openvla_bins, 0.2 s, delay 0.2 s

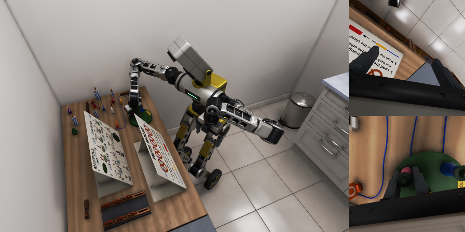R -302 -18 1568, -22 48 85, 77 -45 45, 25. L 163 103 1060, 0 70 72, 72 49 -49, 110. Base. Camera 1147, -1 -70 -72

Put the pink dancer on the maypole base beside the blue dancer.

128 129 129 128 128 128 92 128 128 128 128 128 128 255 128 128 128
